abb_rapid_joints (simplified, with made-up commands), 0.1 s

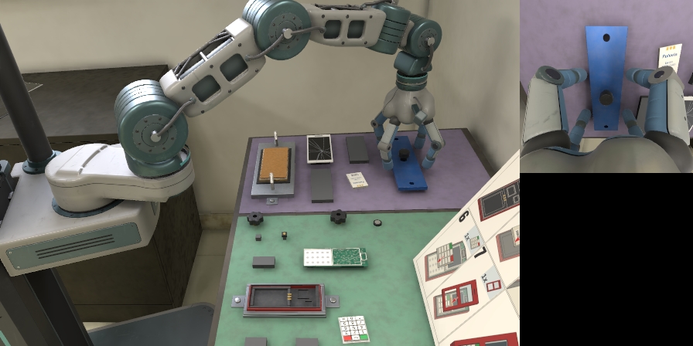R joints 27 -33 56 55 0 69 -112, 722 -23 36, 0 0 -100, -46 89 0, 94, tips 0 -56 157, 56 0 158, 0 56 157, -57 0 157. Torso joints 537. Base. Camera 260 -788 579, 14 82 -55, 97 -23 -9
MoveAbsJ [26.9,-32.7,55.9,55.2,0.2,69.0,-111.6], v10, fine, tool0;
g_MoveTo 93.8;
Set_thumb [0.0,-56.3,157.3];
Set_index [56.4,0.0,157.7];
Set_middle [0.0,56.5,157.4];
Set_ring [-56.6,0.0,157.3];
Set_torso [537.5];
Set_base [0.0,0.0,0.0];

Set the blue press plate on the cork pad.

MoveAbsJ [27.1,-32.9,56.8,55.8,0.2,67.3,-111.2], v80, fine, tool0;
g_MoveTo 93.9;
Set_thumb [0.0,-56.1,157.3];
Set_index [57.0,0.0,157.7];
Set_middle [0.0,56.9,157.4];
Set_ring [-56.9,0.0,157.3];
